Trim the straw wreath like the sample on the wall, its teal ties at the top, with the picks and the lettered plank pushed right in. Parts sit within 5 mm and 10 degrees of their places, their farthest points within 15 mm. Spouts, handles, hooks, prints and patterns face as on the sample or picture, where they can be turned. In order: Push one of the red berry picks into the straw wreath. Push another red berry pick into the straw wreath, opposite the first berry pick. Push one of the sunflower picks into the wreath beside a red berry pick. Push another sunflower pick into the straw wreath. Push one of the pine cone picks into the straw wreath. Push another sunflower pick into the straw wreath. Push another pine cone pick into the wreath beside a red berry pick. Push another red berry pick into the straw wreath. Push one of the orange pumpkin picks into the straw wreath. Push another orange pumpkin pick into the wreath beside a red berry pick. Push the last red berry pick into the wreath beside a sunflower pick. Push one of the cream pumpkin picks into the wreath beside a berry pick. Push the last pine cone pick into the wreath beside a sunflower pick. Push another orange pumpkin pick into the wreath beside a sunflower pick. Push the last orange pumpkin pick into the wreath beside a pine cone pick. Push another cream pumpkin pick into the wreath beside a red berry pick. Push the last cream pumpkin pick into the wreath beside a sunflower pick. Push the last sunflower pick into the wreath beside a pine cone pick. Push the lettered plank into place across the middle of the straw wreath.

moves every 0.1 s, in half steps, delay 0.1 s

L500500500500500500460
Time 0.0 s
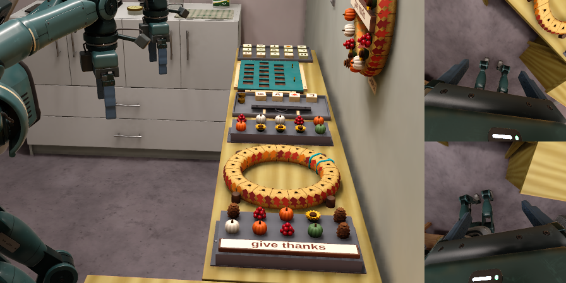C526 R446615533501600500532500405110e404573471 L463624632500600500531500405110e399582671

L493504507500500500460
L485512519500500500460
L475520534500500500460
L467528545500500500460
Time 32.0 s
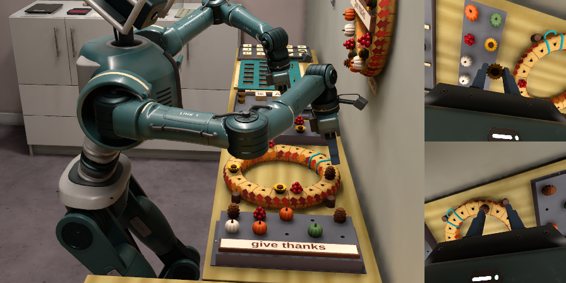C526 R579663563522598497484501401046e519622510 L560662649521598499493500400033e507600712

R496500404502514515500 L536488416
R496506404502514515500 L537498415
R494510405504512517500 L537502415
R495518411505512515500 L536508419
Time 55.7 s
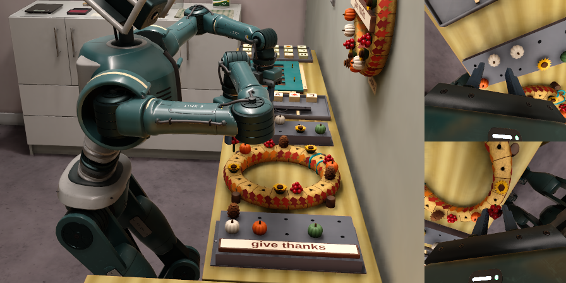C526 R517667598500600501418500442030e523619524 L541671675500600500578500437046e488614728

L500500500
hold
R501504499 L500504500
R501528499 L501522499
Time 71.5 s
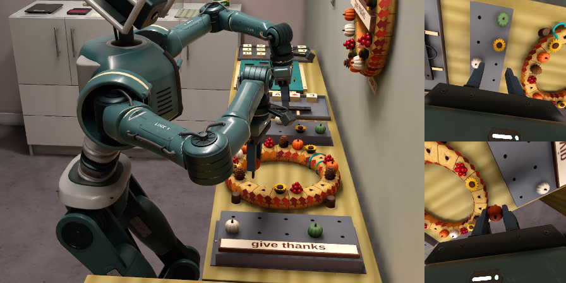C526 R527662559500600500465500406030e504621489 L558664665517598496480500402046e498612723

R496522570501496501500e545504552 L490534559500508494500
R497524548e530506538 L494536533500506494500
R498518523e512504516 L496524513500504497500
L499508504
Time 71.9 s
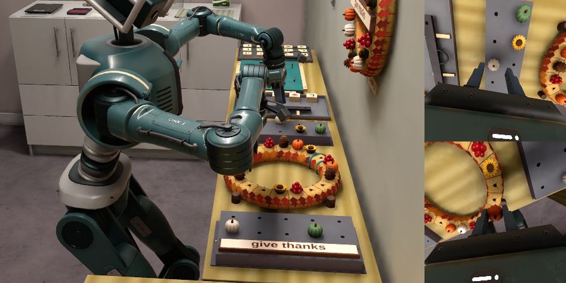C526 R526667570499600500466500406030e511623498 L557671674521598495475500403046e489616728

hold
hold
R500528500 L501524499
R500554500500498500500 L501544499e504502498
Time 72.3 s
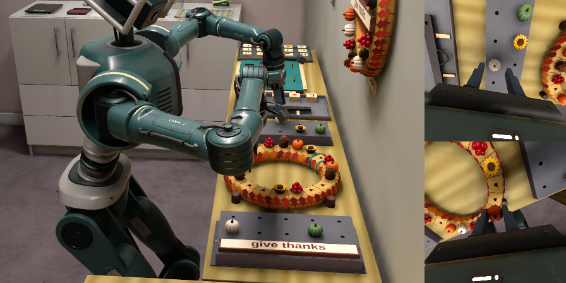C526 R526669570500600501466501406030e511623497 L557672674521598495475500403046e490617728

R501556499 L500548500
R500542500 L500536500
R500536500 L499530499
R500534500 L500522500
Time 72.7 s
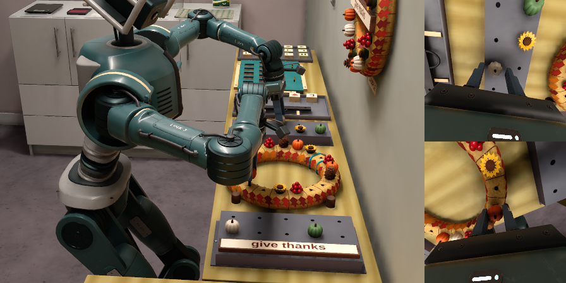C526 R527679570500600501467500406030e510628497 L557681674521598495475500403046e490618727

R500538500 L500514500
R500534500 L501508501
R500522500
hold
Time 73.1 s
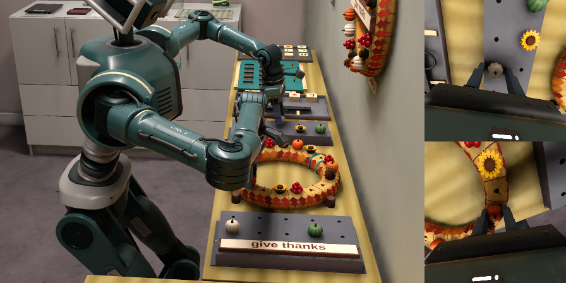C526 R527683569500600501467500406030e510631497 L557683674521598495475500403046e491618727

hold
R500508500 L501502499500500500472
R500504500500500500516 L501502499500500500460
R500502500 L500502500500500500460
L500500500500500500467
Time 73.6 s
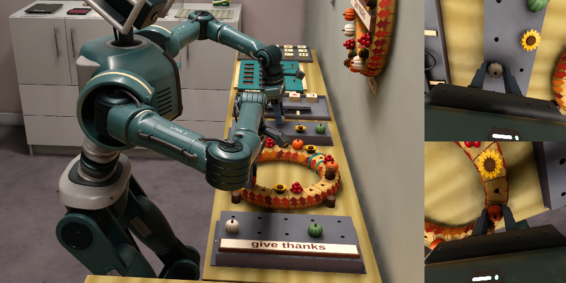C526 R527683569500600500467500406038e510631497 L557683674521598495475500403032e491619727

hold
R500496500 L500498500
R500482500 L500486500
R500464500 L500472500
